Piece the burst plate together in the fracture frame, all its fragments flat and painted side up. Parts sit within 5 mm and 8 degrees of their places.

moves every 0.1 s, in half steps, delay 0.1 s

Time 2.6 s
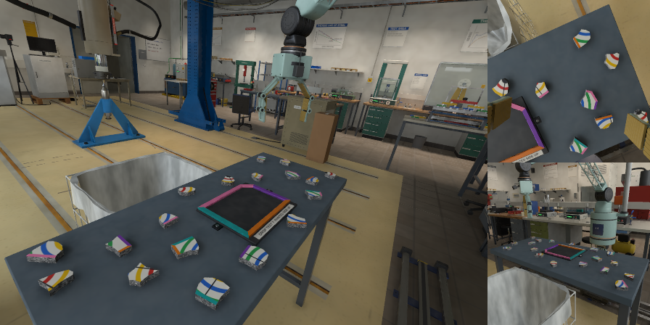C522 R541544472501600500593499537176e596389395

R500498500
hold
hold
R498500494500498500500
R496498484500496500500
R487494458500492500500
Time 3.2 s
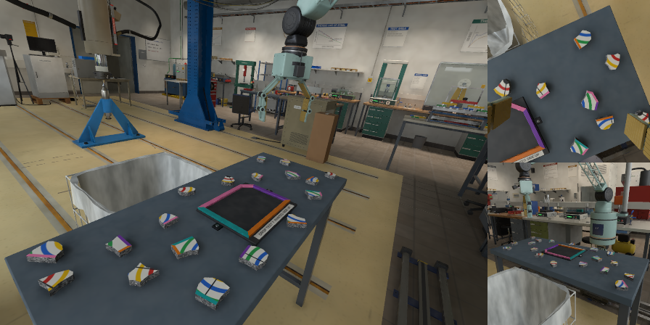C522 R541544472500600500593500537176e596388395

R478490432500488500500
R468484409502484500500
R463482391500480500500
R463482383498480500500
R461482381498478498500
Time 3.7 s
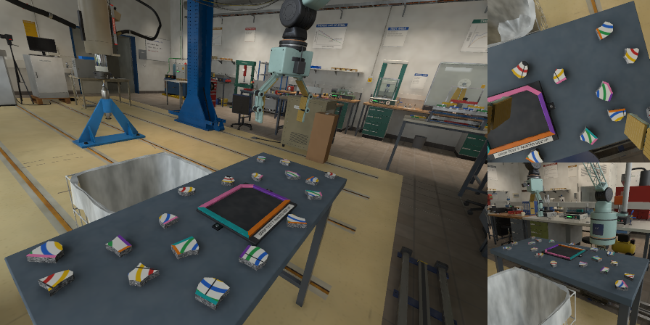C522 R535541452500600501587500549176e594380382

R461482381498478498500
R461482381496478500500
R461482385496480500500
R461482383496480500500
R461482381494478500500
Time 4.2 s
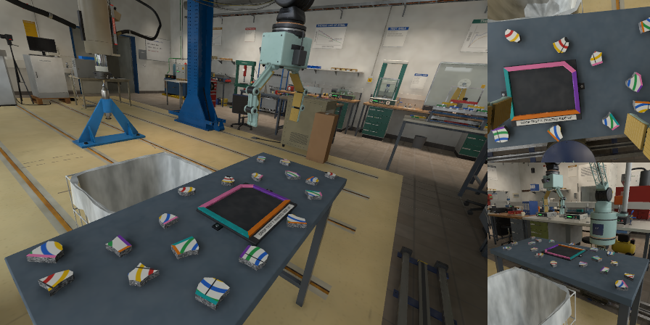C522 R525536420500600502576498565176e591371363

R463482385494478500500
R466486401496482500500
R472490419496486500500
R483492450494492500500
R491496476494496500500
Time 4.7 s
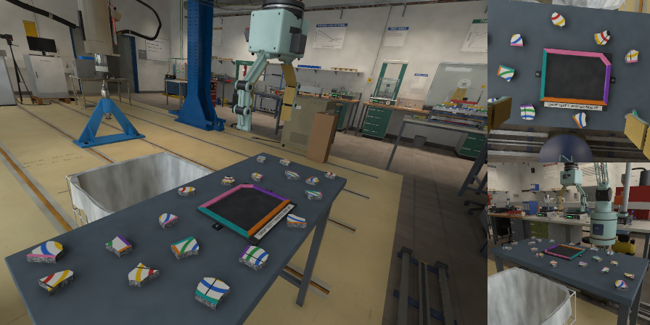C522 R516532392500600503563498578176e589366346

R496500494
hold
R500500500
hold
hold
